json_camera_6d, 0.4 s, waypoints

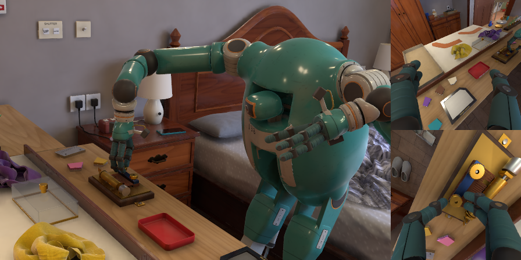R -222 109 1448, -7 95 30, -29 27 -92, 30, tips 0 -25 145, 12 23 147, -12 23 147. L 173 30 990, -93 36 3, -2 -15 99, 126, tips 0 75 145, 12 -74 147, -12 -74 147. Base. Camera 630, 7 -95 -31
{"right": {"position": [-0.222, 0.109, 1.448], "rotation": [0.955, 0.147, -0.256, -0.288, 0.269, -0.919], "gripper": 0.030, "thumb": [0.000, -0.025, 0.145], "index": [0.012, 0.023, 0.147], "middle": [-0.012, 0.023, 0.147]}, "left": {"position": [0.173, 0.030, 0.990], "rotation": [-0.357, -0.923, -0.143, -0.020, -0.145, 0.989], "gripper": 0.126, "thumb": [0.000, 0.075, 0.145], "index": [0.012, -0.074, 0.147], "middle": [-0.012, -0.074, 0.147]}, "base": [0.000, 0.000, 0.000]}

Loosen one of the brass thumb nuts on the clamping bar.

{"right": {"position": [-0.221, 0.108, 1.447], "rotation": [0.426, 0.295, -0.855, -0.902, 0.070, -0.425], "gripper": 0.031, "thumb": [0.000, -0.025, 0.145], "index": [0.012, 0.024, 0.147], "middle": [-0.012, 0.023, 0.146]}, "left": {"position": [0.173, 0.030, 0.990], "rotation": [-0.357, -0.923, -0.143, -0.020, -0.145, 0.989], "gripper": 0.126, "thumb": [0.000, 0.075, 0.145], "index": [0.012, -0.074, 0.147], "middle": [-0.012, -0.074, 0.147]}, "base": [0.000, 0.000, 0.000]}
